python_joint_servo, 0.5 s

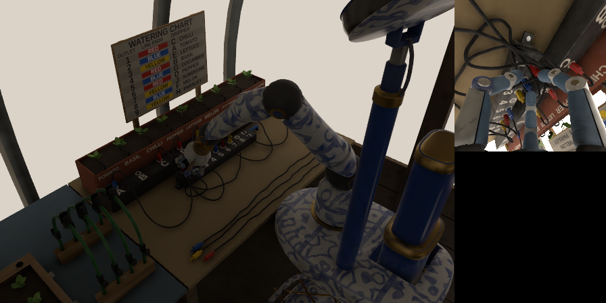R joints -62 33 -43 116 22 12 14, 558 167 92, 53 -6 -84, 84 -8 53, 32, tips 0 -21 147, 19 11 147, -25 16 149. Torso joints 489. Base. Camera -322 887 1037, 55 -57 -62, -73 -69 -1
arm.servo_j([-1.078, 0.576, -0.759, 2.028, 0.381, 0.201, 0.245])
arm.gripper.move(0.032)
arm.move_thumb(0.000, -0.021, 0.147)
arm.move_index(0.019, 0.011, 0.147)
arm.move_middle(-0.025, 0.016, 0.149)
torso.move(0.489)
base.move(0.000, 0.000, 0.000)

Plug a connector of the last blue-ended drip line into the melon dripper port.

arm.servo_j([-1.133, 0.559, -0.801, 2.055, 0.370, 0.210, 0.265])
arm.gripper.move(0.026)
arm.move_middle(-0.019, 0.011, 0.147)
